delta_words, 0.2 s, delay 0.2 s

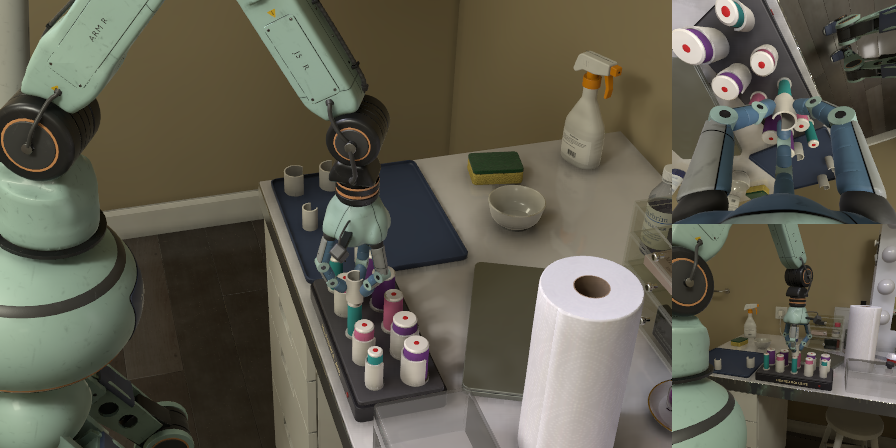R 27 965 1201, 0 100 0, -69 0 72, 21, tips 0 -19 146, 17 10 146, -15 8 146. Base. Camera 1101, 0 58 81, 100 0 0

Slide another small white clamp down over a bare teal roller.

R down 39 close 15t500509496i486493494m513492494 B500500500
